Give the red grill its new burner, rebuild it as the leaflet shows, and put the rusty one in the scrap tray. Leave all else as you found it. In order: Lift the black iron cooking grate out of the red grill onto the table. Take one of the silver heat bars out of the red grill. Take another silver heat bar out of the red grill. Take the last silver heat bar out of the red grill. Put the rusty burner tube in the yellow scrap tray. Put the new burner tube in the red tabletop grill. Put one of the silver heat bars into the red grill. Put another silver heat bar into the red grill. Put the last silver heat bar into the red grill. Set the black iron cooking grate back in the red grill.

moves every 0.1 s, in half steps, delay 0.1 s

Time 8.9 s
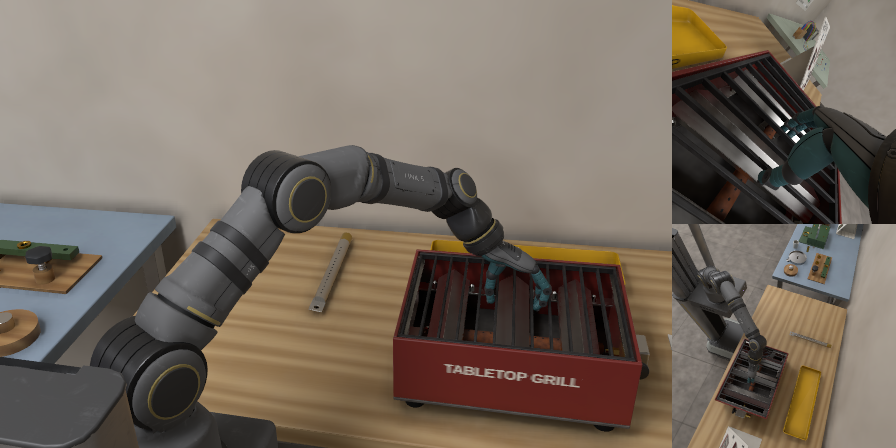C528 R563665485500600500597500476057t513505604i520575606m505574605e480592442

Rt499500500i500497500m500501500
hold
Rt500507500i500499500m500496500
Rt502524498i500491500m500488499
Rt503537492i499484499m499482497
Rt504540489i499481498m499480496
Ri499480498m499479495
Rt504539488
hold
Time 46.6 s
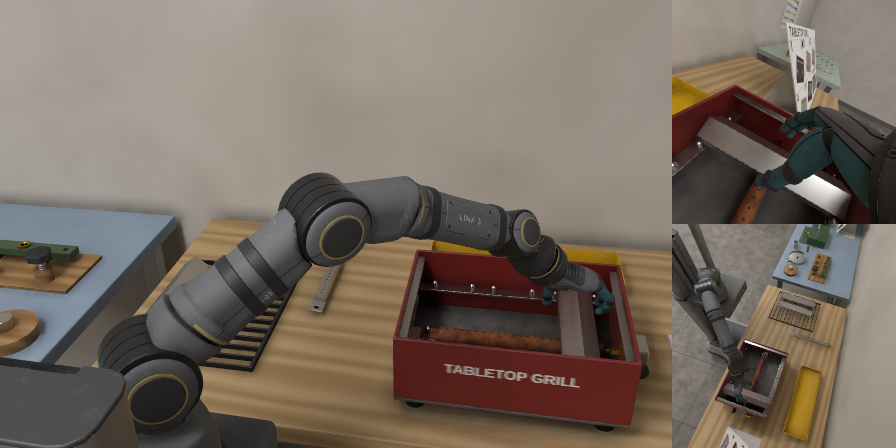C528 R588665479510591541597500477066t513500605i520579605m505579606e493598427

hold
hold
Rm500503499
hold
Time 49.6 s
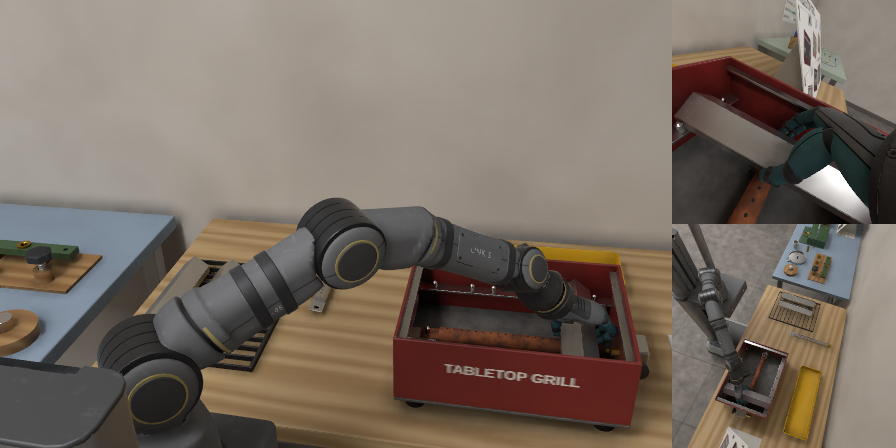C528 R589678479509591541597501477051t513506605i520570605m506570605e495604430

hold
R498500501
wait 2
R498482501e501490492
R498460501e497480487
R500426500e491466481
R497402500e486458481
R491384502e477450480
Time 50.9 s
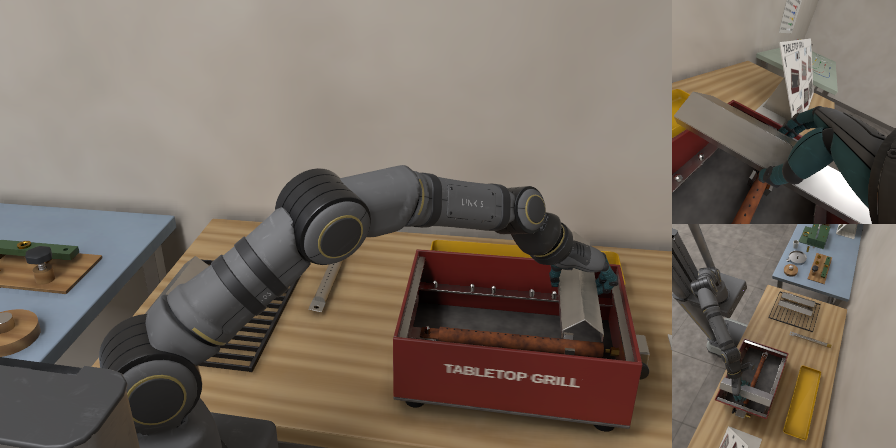C528 R583651481510591541597500477051t513506605i520569605m506569605e486587425

R382480541e421438513
R379500544e424450516
R379510544e428458518
R376516544e432466516
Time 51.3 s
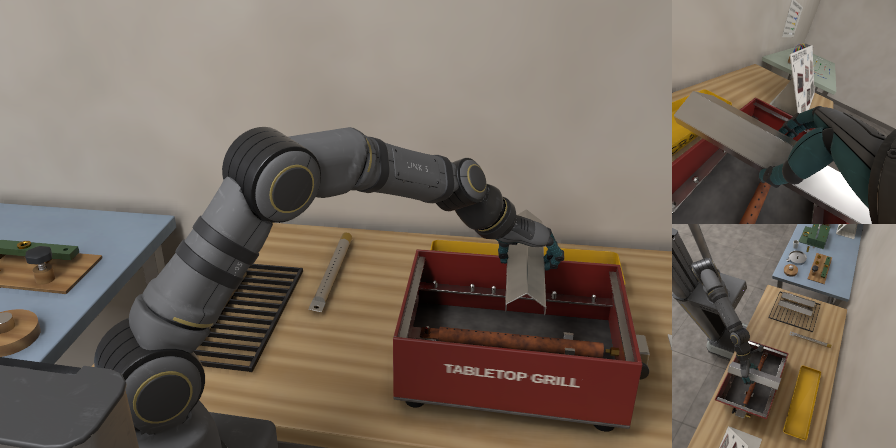C528 R562647489510591541597500477051t513506605i520569605m506569605e472577428

R376518544e435472514
R378520542e441480511
R381520543e447484509
R379518544e453488509
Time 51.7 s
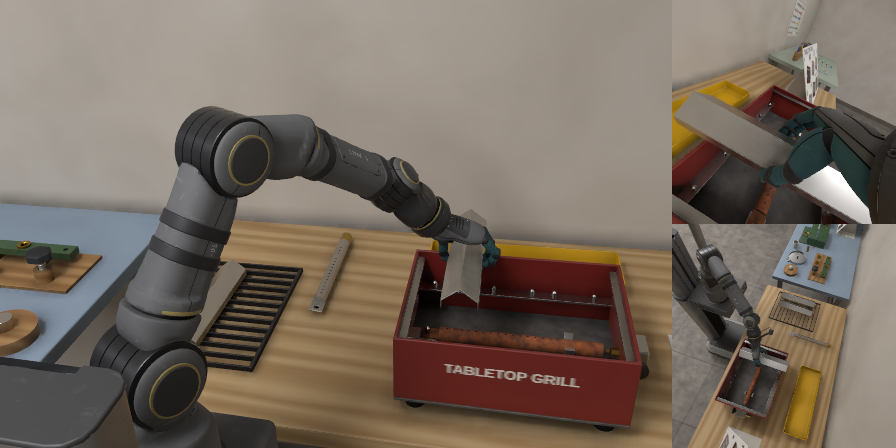C528 R540651497510591541597500477051t513506605i520569605m506569605e461572431

R379518544e457490508
R379518544
R381518543
R381520543
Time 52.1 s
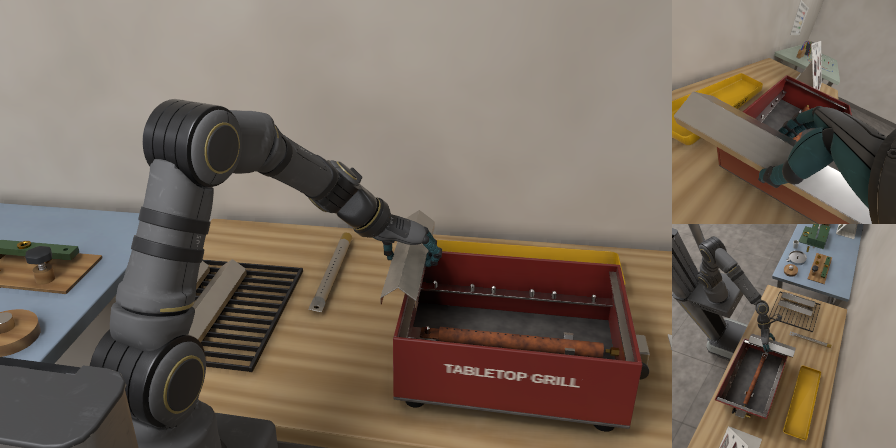C528 R518654505510591541597500477051t513506605i520569605m506569605e453571433

R381520543
R381520543
R381518543
R379518544
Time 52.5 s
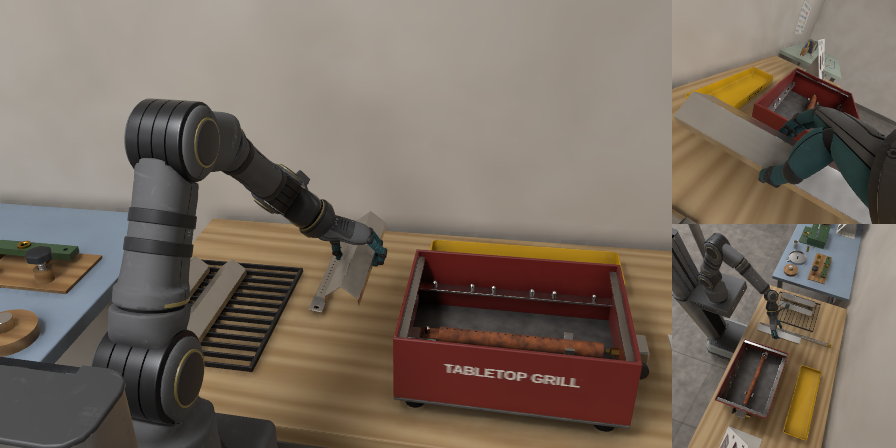C528 R496658513510591541597500477051t513506605i520569605m506569605e448572436

R381520543
R381524543
R385530542
R387542540e472538551
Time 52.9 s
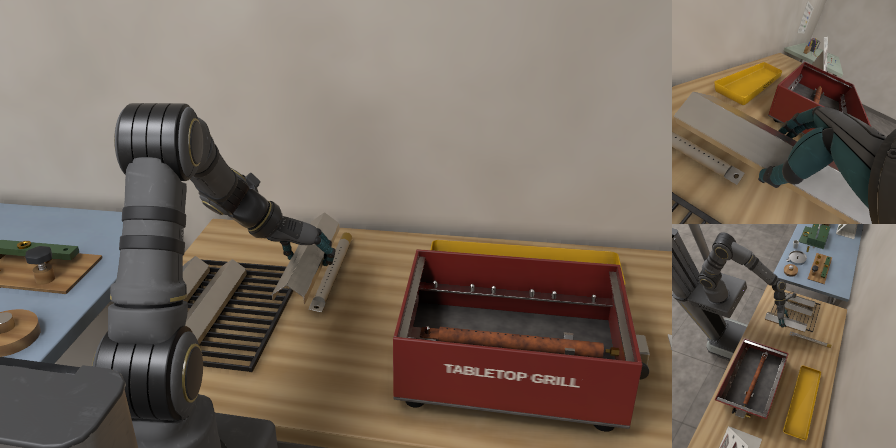C528 R474662521510591541597500477051t513506605i520569605m506569605e442576443

R392554538
R405572534
R420586530
R443596520
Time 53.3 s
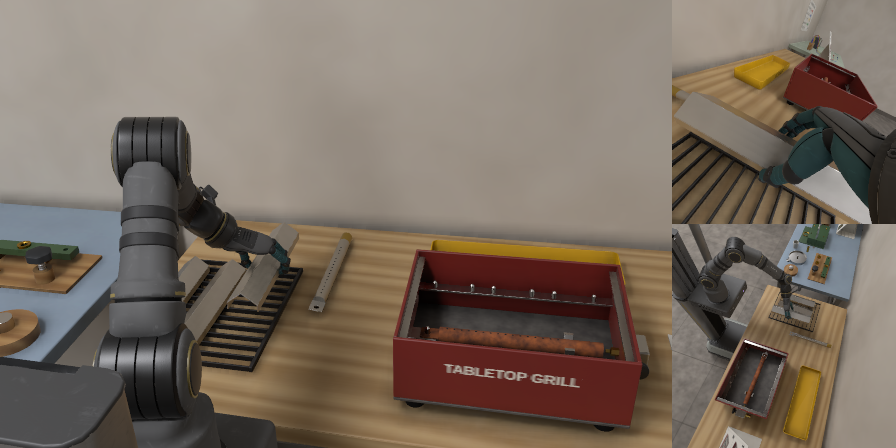C528 R455673529510591541597500476051t513506605i520569605m506569605e436585454

R465596512t502521497m499490498
R484580503
R496558501
R500536500
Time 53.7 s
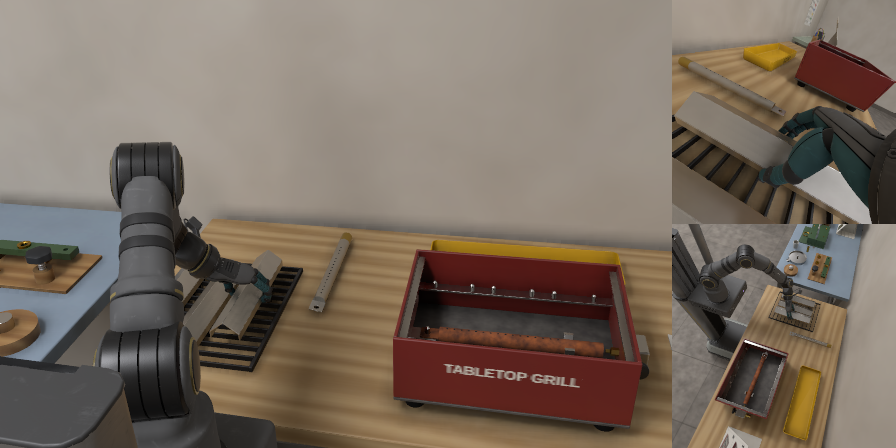C528 R449690531510591541597500477051t513506605i519569605m505569605e433595461

R502524499
R502512499
R502504499
hold
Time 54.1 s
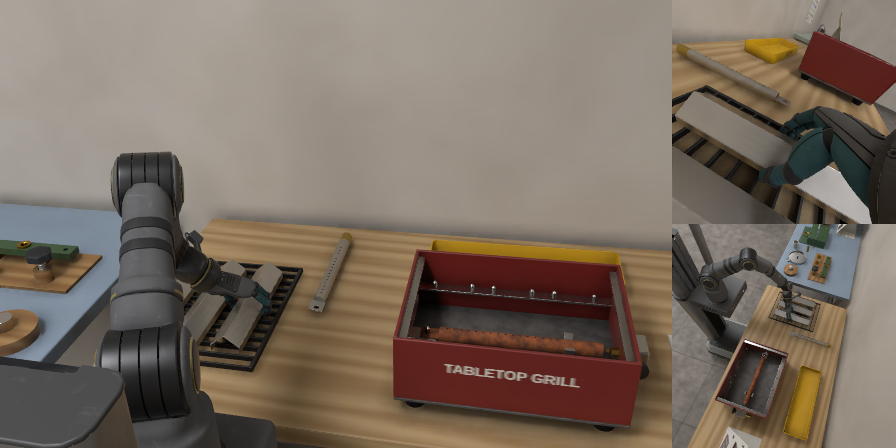C528 R449694531510591541597500477051t513506604i519569605m505569605e432597462

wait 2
R502500499t501516499i500493500m500493499
Rt500505500i500498500m500498500
Rt500499500i500501500m500501500
Rt500499500i500501500m500501500
R503500500500500500500t500499500i500502500m500502500
Rt500498500i500502500m500502500
Rt500495500i500506500m500506500
hold
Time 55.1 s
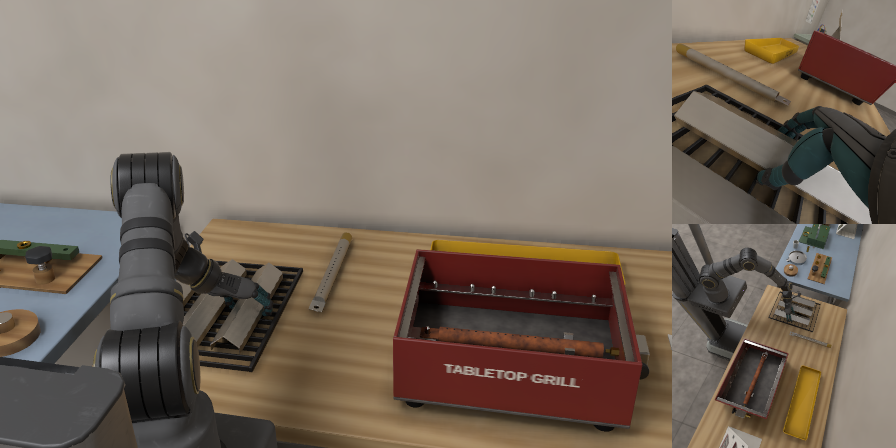C528 R449695531510591541597500477057t513503604i520573605m505573605e432598462

Rt499498500
Rt499501500
hold
Rt500501500
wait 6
R503480500
R503458500
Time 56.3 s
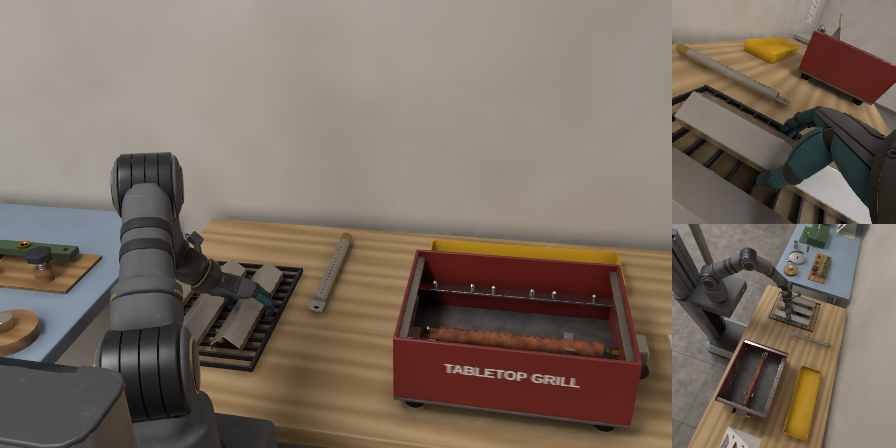C528 R449694531510591541597500477064t513501604i520577605m505577605e432597462

R504424499e515456474
R507402496499498498500e520444465
R522386494496494498500
R542384490490486495500t500503500i500498500m500497500
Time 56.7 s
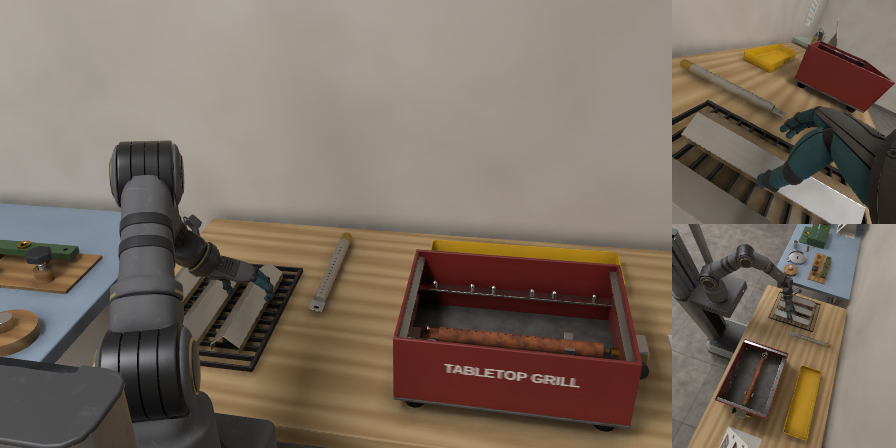C528 R450680531510591541597500478064t513501604i520577605m505577605e435588455

R568398484485478492500t500509500i500492500m500492500
R588416479482472489500t500512500i500488500m500488500
R600440474480468486500t500502500i500499500m500499500
R605458475478466484500t500508500i500497500m500496499
